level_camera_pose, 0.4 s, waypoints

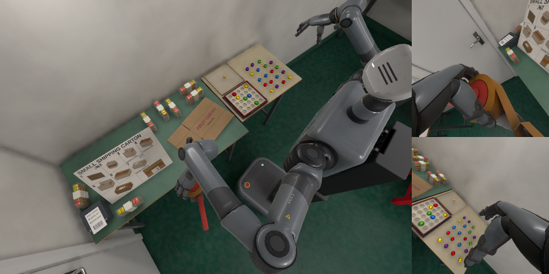R 521 731 880, 0 100 0, -76 0 65, 96, tips 17 -13 122, 29 106 123, 6 107 125, -18 107 121. L -88 822 147, 7 100 -5, 68 -1 73, 96, tips 17 11 122, 29 -106 122, 6 -108 125, -18 -105 121. Base. Camera 1968, -2 92 40, 100 2 0
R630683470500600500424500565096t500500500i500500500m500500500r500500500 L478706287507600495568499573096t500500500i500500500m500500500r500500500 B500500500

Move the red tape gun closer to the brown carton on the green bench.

R631694470 L478716287507600495568499573086t500471503i500521505m498519501
